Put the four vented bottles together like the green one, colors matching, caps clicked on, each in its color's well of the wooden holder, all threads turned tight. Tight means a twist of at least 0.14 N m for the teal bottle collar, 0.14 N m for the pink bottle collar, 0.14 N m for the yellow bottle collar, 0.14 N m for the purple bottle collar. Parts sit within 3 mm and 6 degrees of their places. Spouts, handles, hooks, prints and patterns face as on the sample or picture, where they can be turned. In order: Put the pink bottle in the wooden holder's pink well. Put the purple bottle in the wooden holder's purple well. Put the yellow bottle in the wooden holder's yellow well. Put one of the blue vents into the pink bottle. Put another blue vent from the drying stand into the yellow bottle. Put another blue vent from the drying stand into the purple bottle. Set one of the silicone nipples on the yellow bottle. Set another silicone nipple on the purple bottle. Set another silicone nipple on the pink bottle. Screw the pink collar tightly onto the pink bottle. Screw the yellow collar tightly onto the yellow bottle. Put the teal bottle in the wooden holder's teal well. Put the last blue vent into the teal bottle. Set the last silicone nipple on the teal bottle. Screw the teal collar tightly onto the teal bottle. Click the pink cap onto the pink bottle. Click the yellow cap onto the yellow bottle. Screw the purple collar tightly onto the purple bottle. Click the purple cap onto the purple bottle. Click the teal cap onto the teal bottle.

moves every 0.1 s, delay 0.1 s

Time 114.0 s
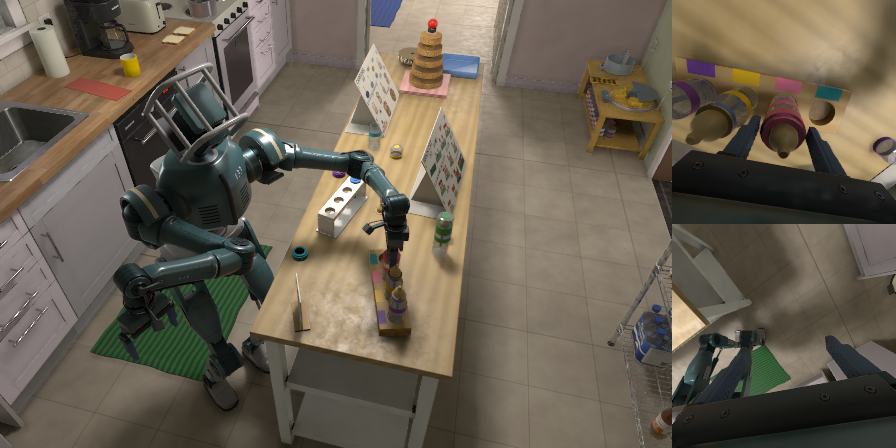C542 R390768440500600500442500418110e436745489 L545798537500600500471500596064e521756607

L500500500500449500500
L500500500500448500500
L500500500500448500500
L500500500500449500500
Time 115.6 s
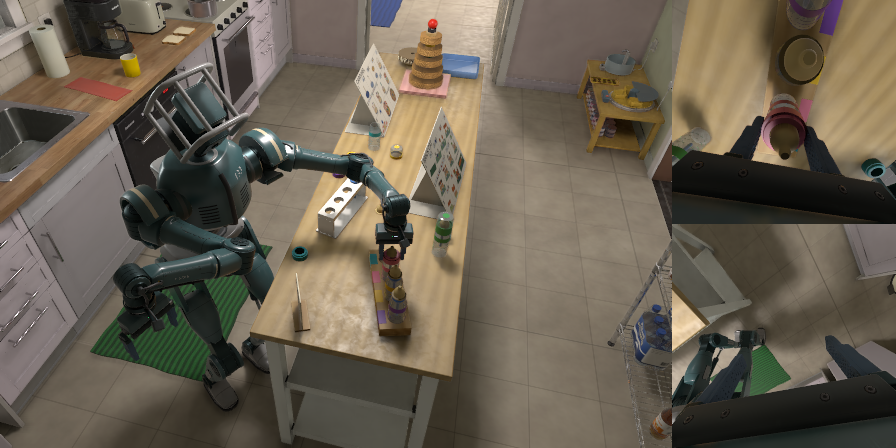C542 R390768440500600500442500418110e436745489 L545798537499600500400499500055e521758606

L500501500500511500500
L500502500500516500500
L500503500500518500500
L500503500500512500500
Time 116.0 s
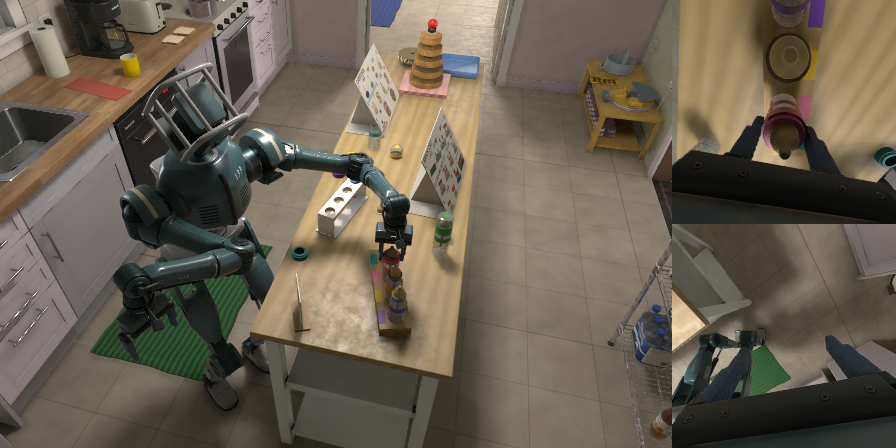C542 R390768440500600500442500418110e436745489 L545798537500600501403500522055e521758606

hold
hold
L500502500500515500500
L500502500500531500500
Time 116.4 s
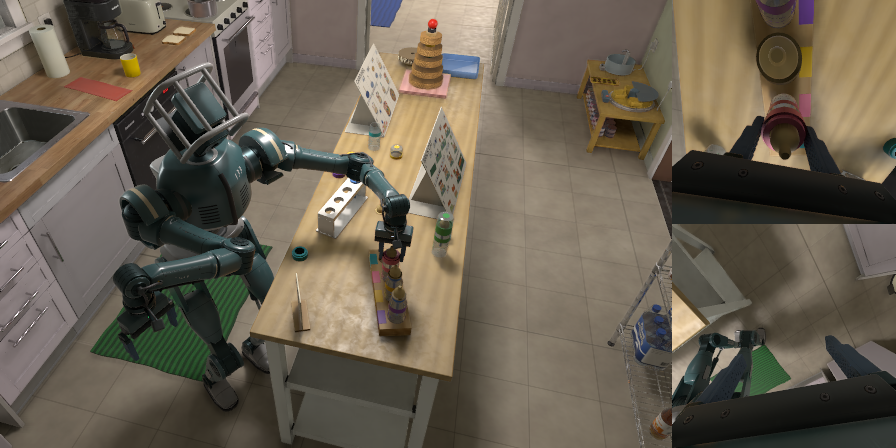C542 R390768440500600500442500418110e436745489 L545798537500600501407500538055e521758607

L500502500500543500500
L500502500500550500500
L500502500500553500500
L500502500500553500500
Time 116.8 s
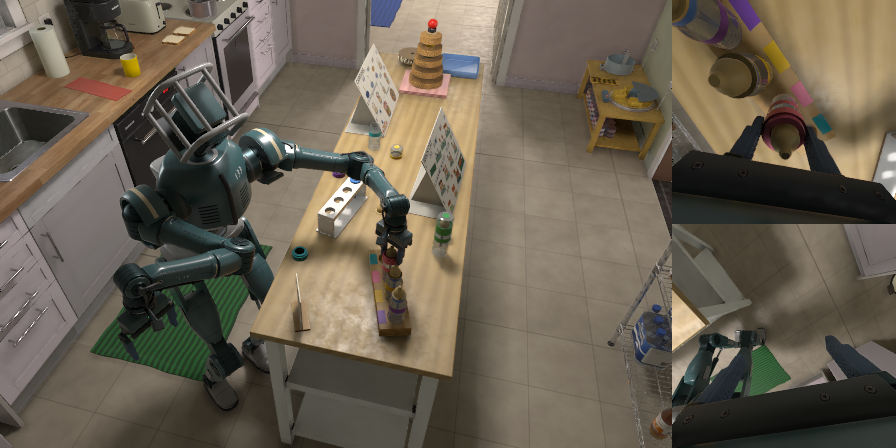C542 R390768440500600500442500418110e436745489 L545798537500600501455499589055e521756607

L499502500500553500500
L499502500500554501500
L500502500500553501500
L500502500500553501500
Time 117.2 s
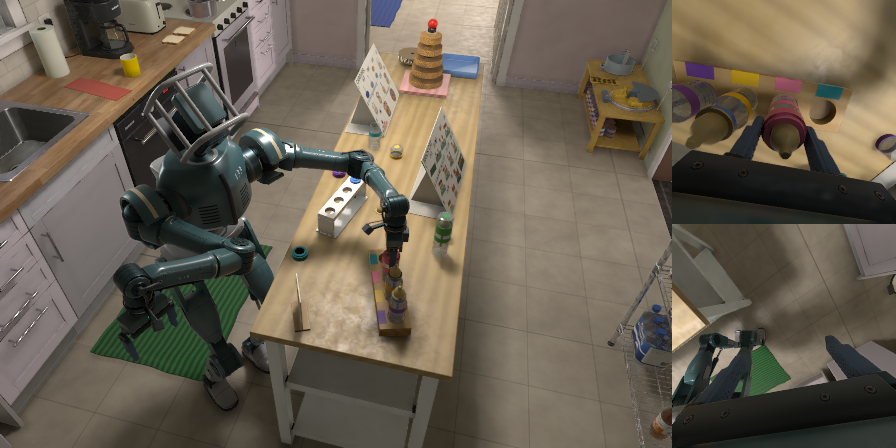C542 R390768440500600500442500418110e436745489 L545798537500600501522499598055e522755607

L499502501500554501500
L499502501500553500500
L500502500500553500500
L500502500500554501500
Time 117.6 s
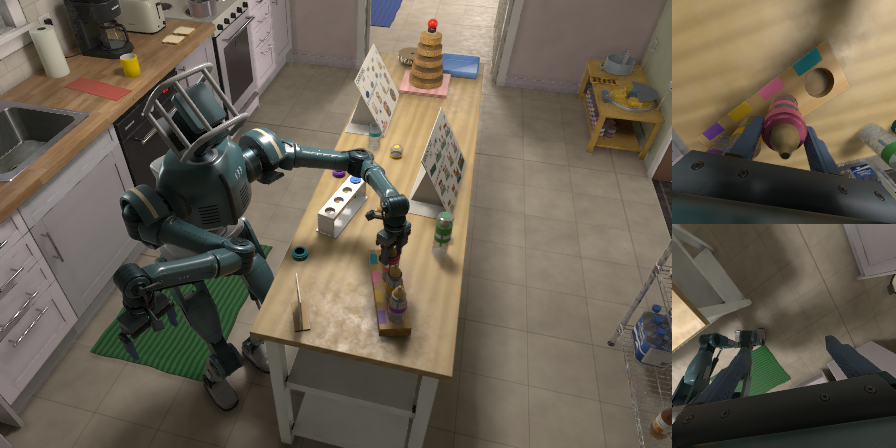C542 R390768440500600500442500418110e436745489 L545798537500600500584500554055e522754608

L500502500500553501500
L500503500500553500500
L499503500500553500500
L499503500500553501500
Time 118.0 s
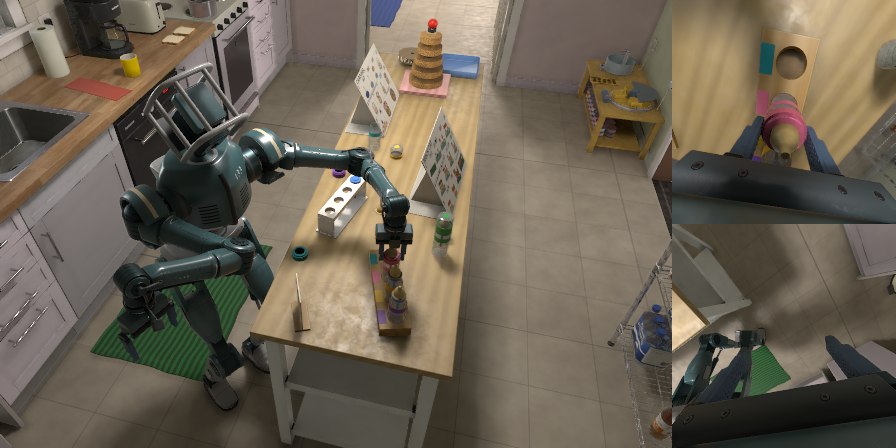C542 R390768440500600500442500418110e436745489 L545798537500600500595500470055e522753608

L500503501501553501500
L500503500500553500500
L499503500500553500500
L500503501501554500500
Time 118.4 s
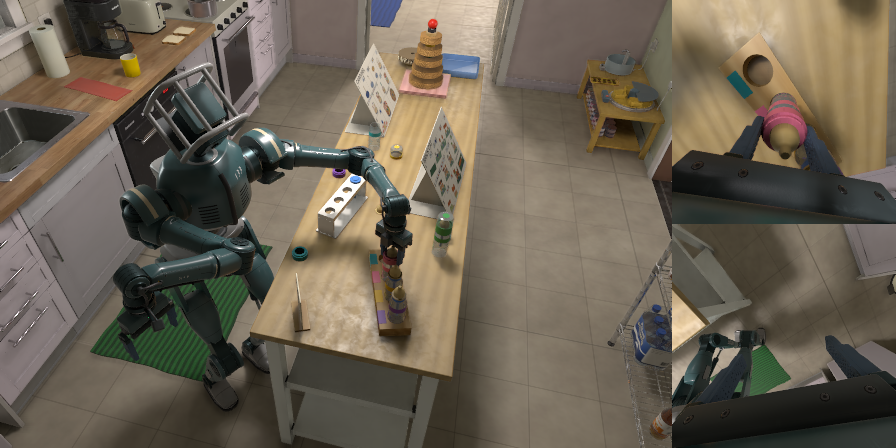C542 R390768440500600500442500418110e436745489 L545798537500600500555500417055e522752608

L501503501501554500500
L500503501501551500500
L500503501500540500500
L500503501500527500500
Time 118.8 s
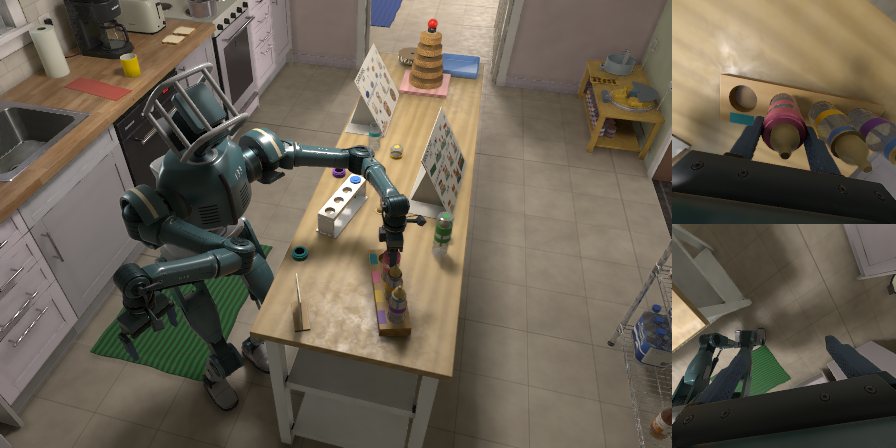C542 R390768440500600500442500418110e436745489 L545798537500600500484500401055e522751608

L500503500501514500500
L500503500501505500500
hold
hold
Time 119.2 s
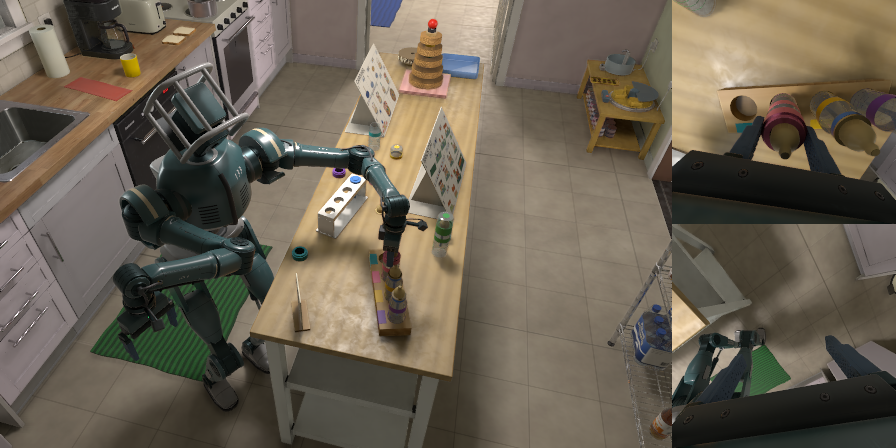C542 R390768440500600500442500418110e436745489 L545798537500600500476500403055e522751608

L500506501
L500509501500502500500
L500510501500511500500
L500510501501521500500
L500511500501530500500
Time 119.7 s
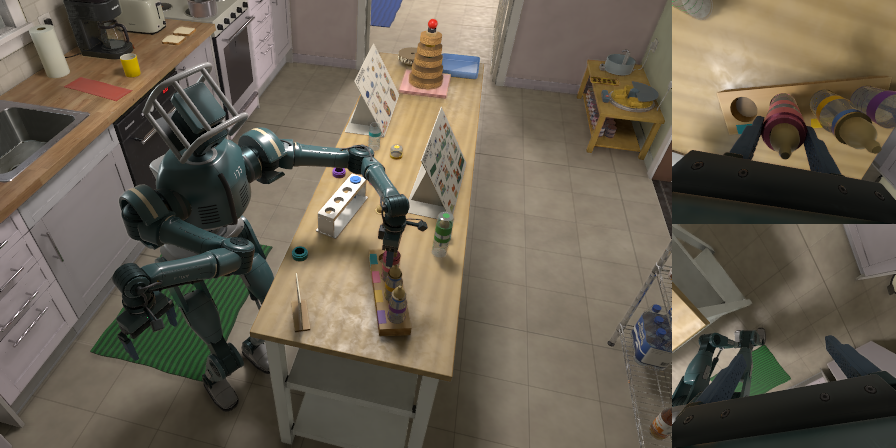C542 R389768440500600500442500418110e436745489 L545798537500600500466500406055e522751608

L500511500501536500500
L500512501500538500500
L500512500500537501500
L499513500501529501500
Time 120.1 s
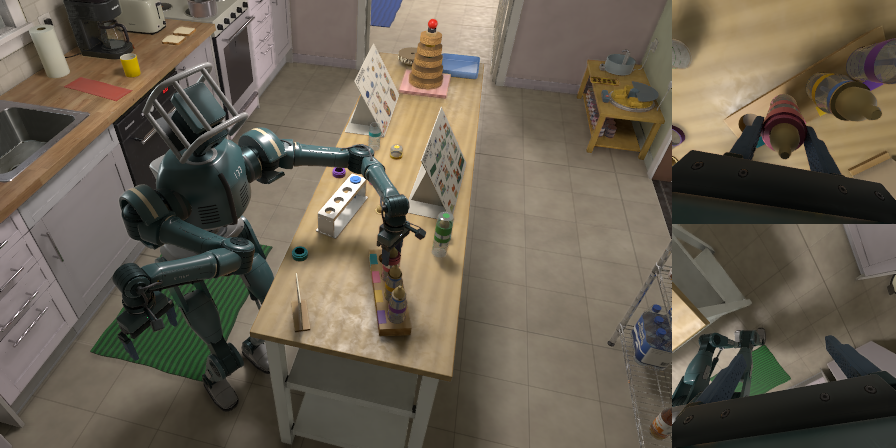C542 R389768440500600500442500418110e436745489 L545798537501600499425500434055e522751608

L499513500501520501500
L499514501501511501500
hold
L499513500501503501500
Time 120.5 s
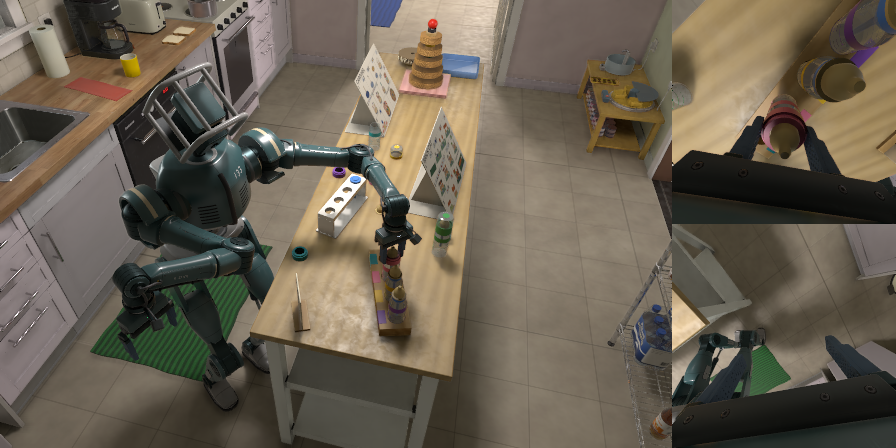C542 R389768440500600500442500418110e436745489 L545798537501600500412500453055e522751608

hold
hold
L498507500
L498501500501501501510
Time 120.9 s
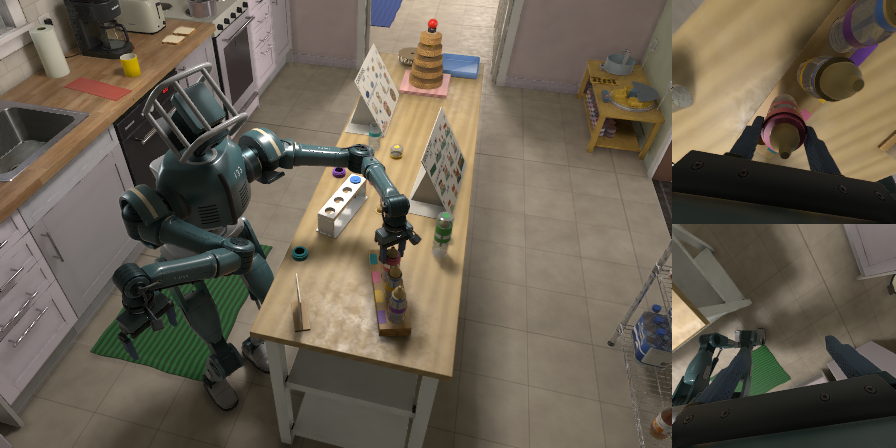C542 R389768440500600500442500418110e436745489 L545798537501600500411501454055e522751608

L499500500500501501509
L499499500
hold
L500498501
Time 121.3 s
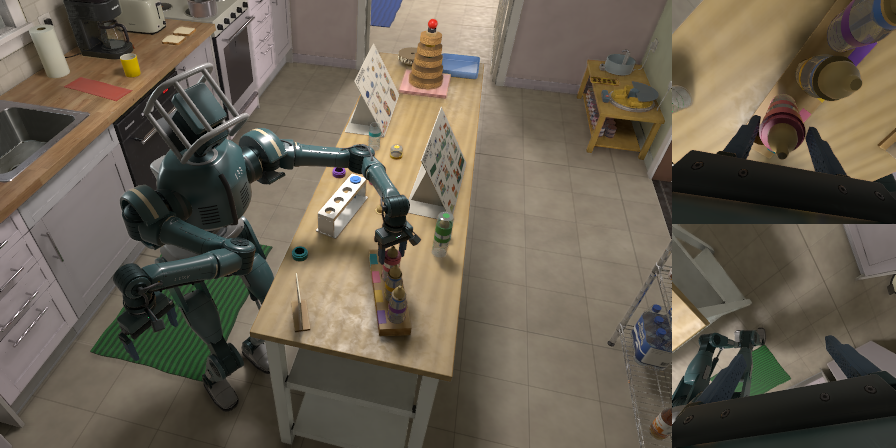C542 R390768440500600500442500418110e436745489 L545798537500600500411500455064e522750608

L501487500
L500473500
L499460503500499500500
L498456509501497500500
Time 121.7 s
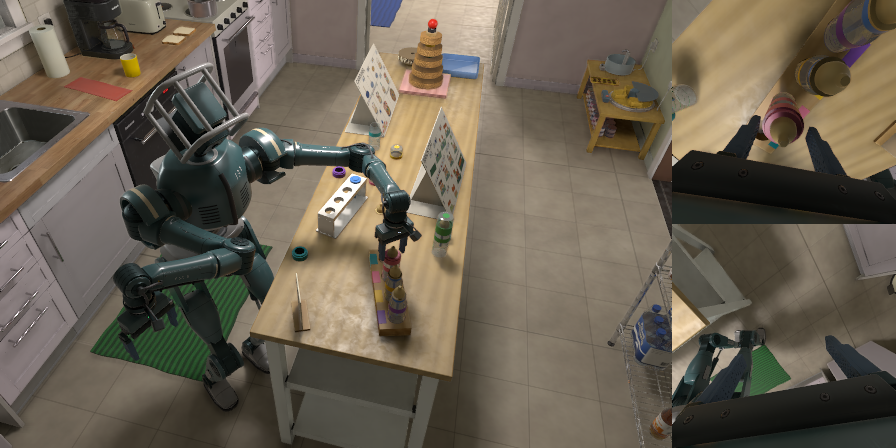C542 R390768440500600500442500418110e436745489 L545788538500600500411500454064e523747608

L496464525500491500500
L494480541500486500506
L493495551500484500500e490495550
L492505553500483501500
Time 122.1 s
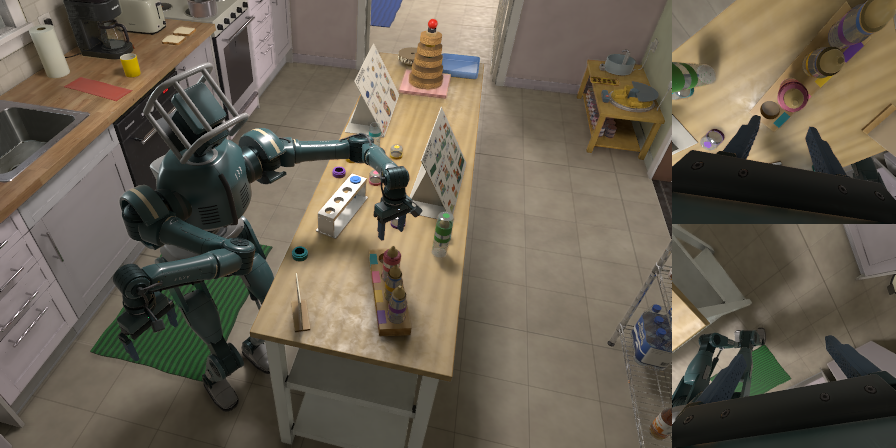C542 R390768440500600500442500418110e436745489 L543777550500600500419500442069e521743622

L491509553500483501500
L491510552501483500500
L492510552501483500500
L492509552500483501500
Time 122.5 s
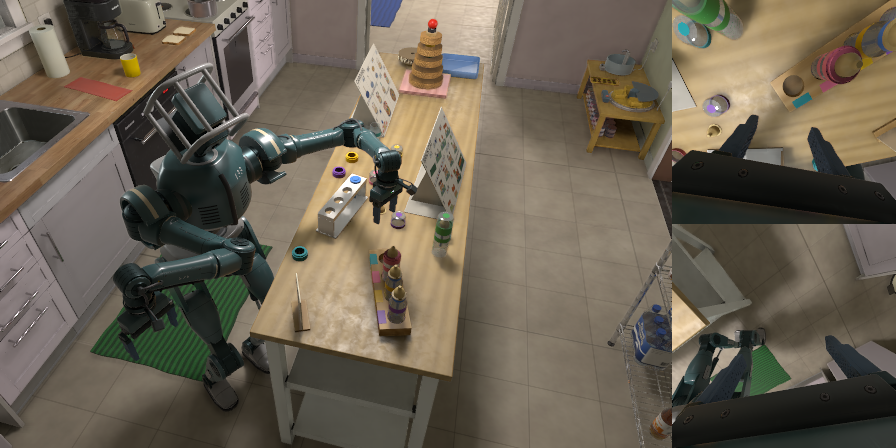C542 R390768440500600500442500418110e436745489 L539781576500600500439501421070e512742643

L492509552500483501500
L492509552500483500500
L491509553500483500500
L491509553500483500500
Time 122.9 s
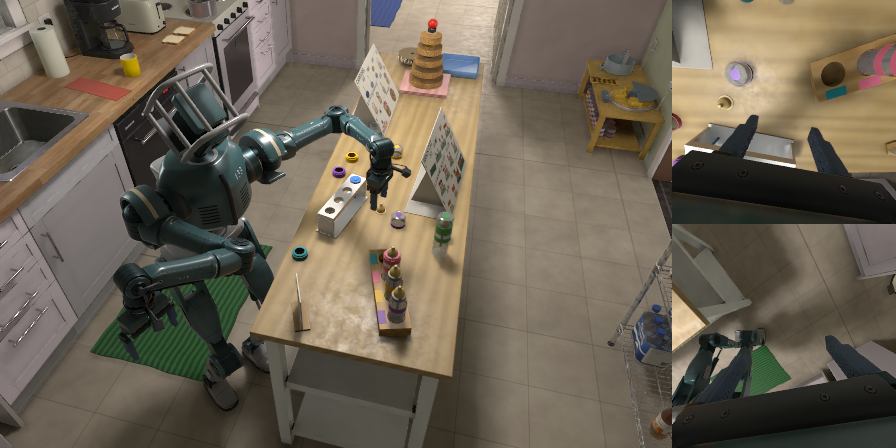C542 R390768440500600500442500418110e436745489 L536785598500600500461500408070e496738662

L492509552501483500500
L492509552501483501500e460492524
L492509551500483501500e461494520
L492509552500483500500e461495517
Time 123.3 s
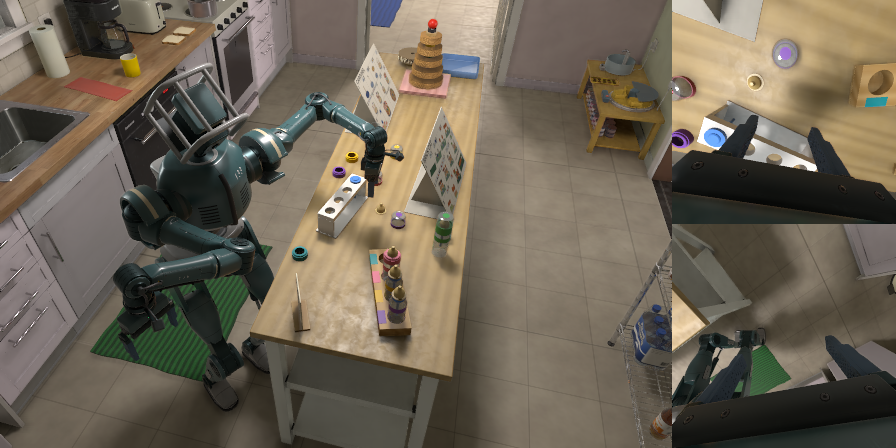C542 R390768440500600500442500418110e436745489 L533789621499600500486500401070e479734673

L492508552500483500500e462494514
L492508553500482500500e464494511
L492508552500483500500e468497508
L492508552501483500500e471497506
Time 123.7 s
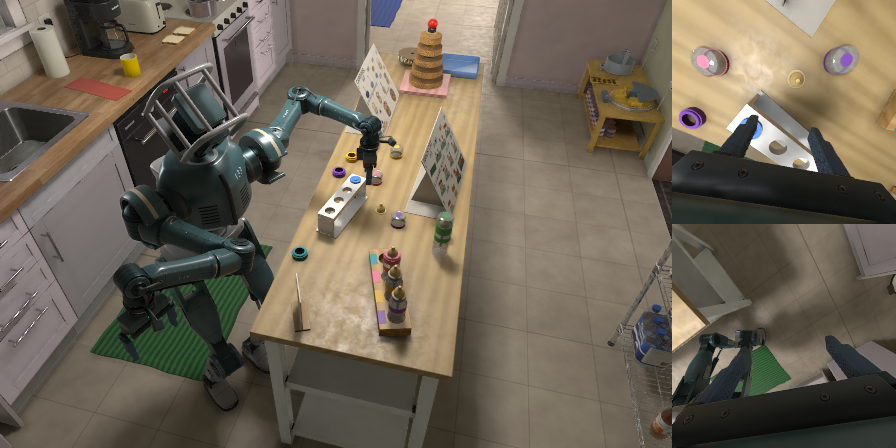C542 R390768440500600500442500418110e436745489 L530792641500600500509500400070e463732678

L492508552501483500500e475498504
L492509552500483500500e478499503
L491513552500483500500e482501502
L492517550501483500500e486505502
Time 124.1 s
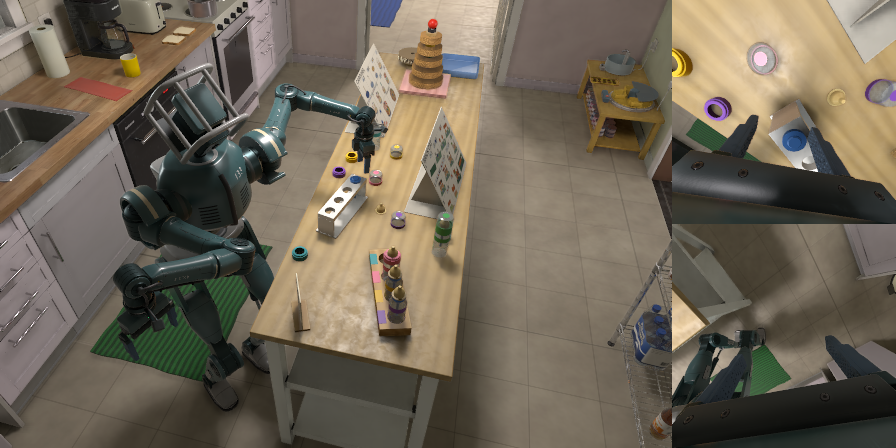C542 R390768440500600500442500418110e436745489 L526797666499600500536500407070e453732679

L492520549501484500500
L493520548500484500500
L492520550500484500500
L492520549501484500500
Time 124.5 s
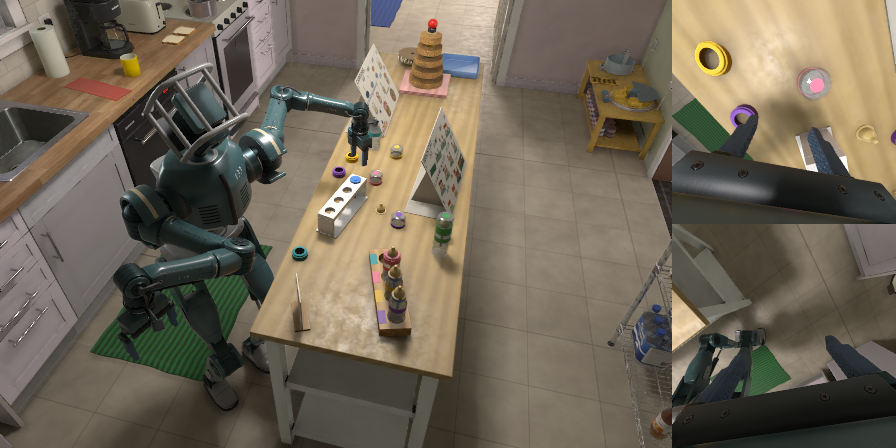C542 R390768440500600500442500418110e436745489 L524804685499600500555500417070e451735680

L492520550501484500500
L493519548501484500500e505515500
L494518545501485499500
L494517541500487500500
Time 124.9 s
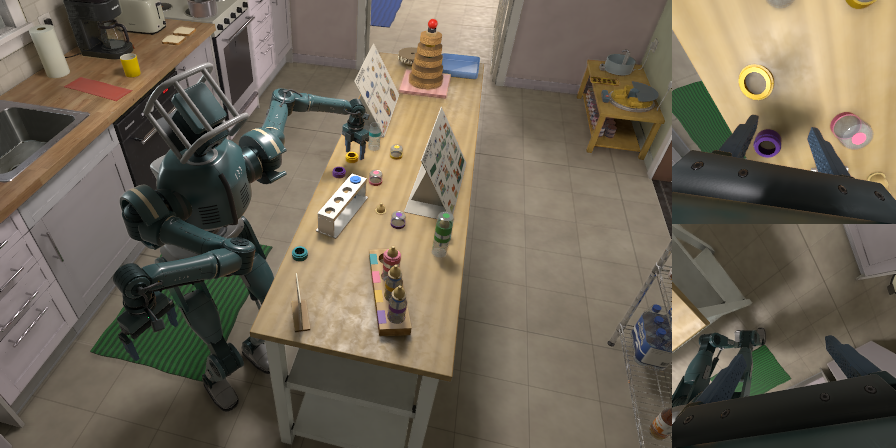C542 R390768440500600500442500418110e436745489 L520813706499600500574501432070e453740680

L495512531500490500500
L498508519501494500500
L499504510501497500500
hold
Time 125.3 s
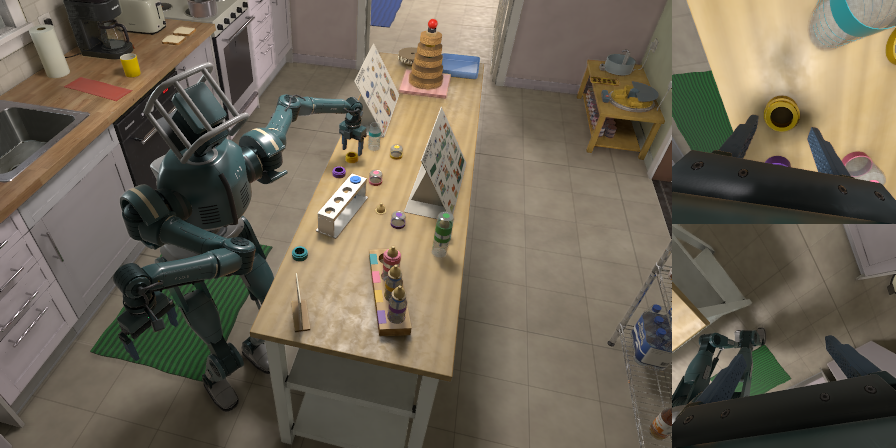C542 R390768440500600500442500418110e436745489 L519817718499600501582501442070e457744679

hold
hold
L500508499
L499517499
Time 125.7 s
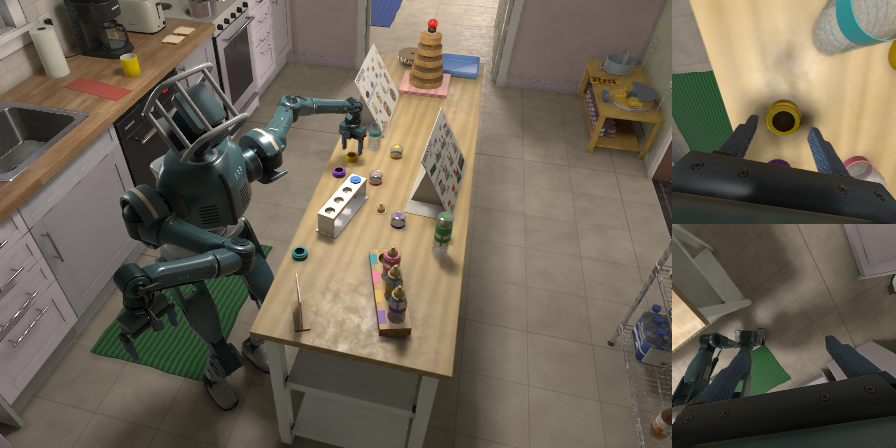C542 R390768440500600500442500418110e436745489 L519820718499600501582501443070e458744679

L500519500
L500516500
L500513500
L500509500
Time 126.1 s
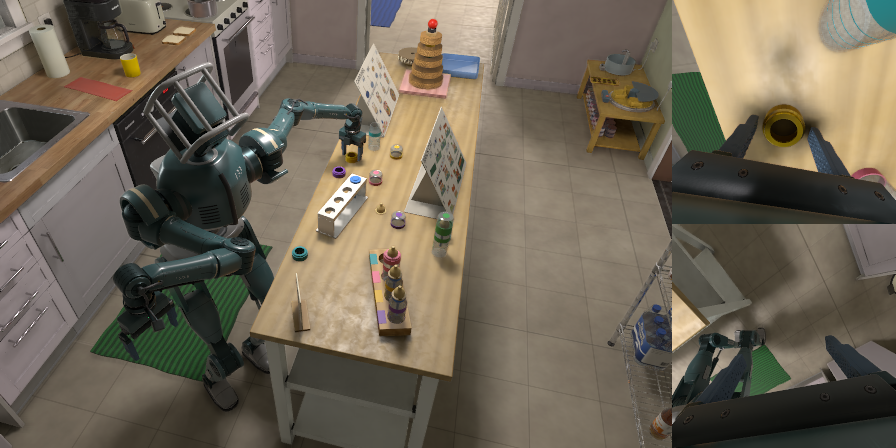C542 R390768440500600500442500418110e436745489 L519826718499600501582501443070e459747679

L500505500
hold
hold
L501499500500500500474
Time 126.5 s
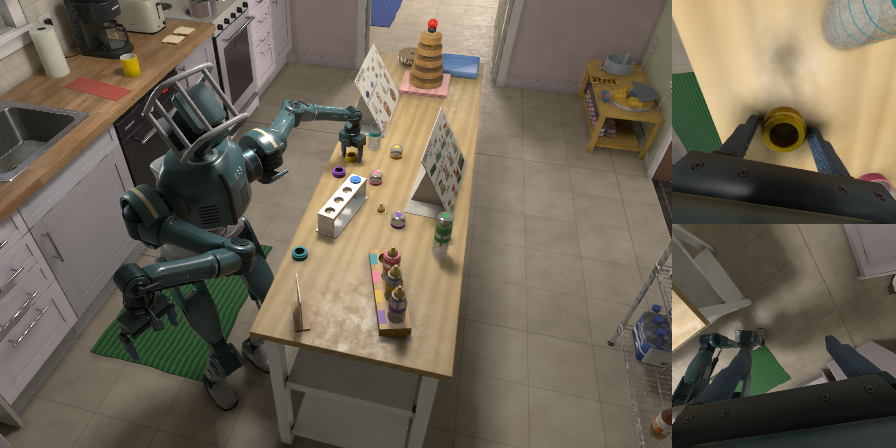C542 R390768440500600500442500418110e436745489 L519827718499600501582501443070e459748679

hold
L500500500
hold
hold
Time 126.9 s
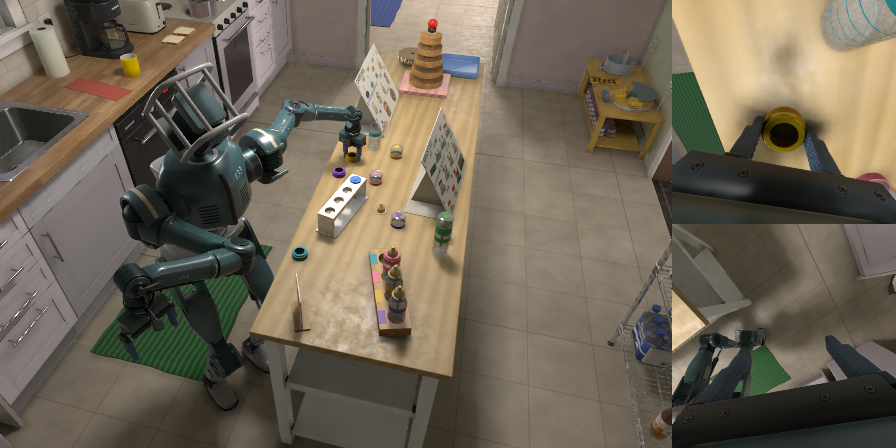C542 R390768440500600500442500418110e436745489 L519827718499600501582501443055e459748679

hold
L500498500
L500489498
L501479493
L503472479e486484503
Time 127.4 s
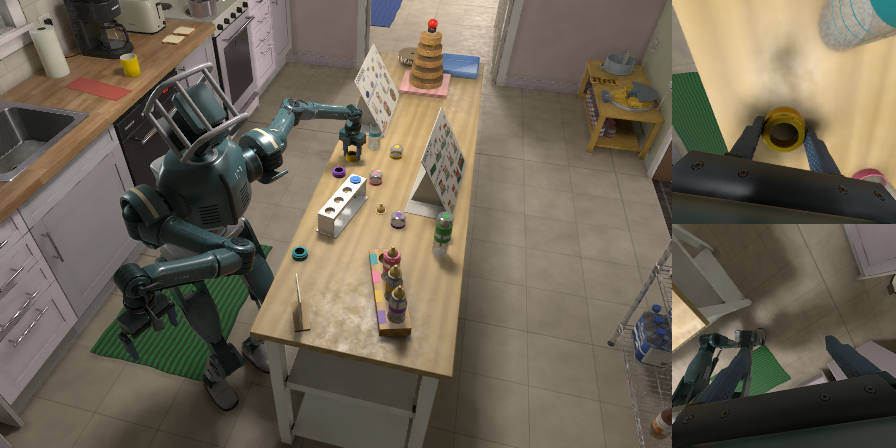C542 R390768440500600500442500418110e436745489 L519821716499600501582501443055e458745679

L506470464
L507472455
L507475450
L508476450e493487500
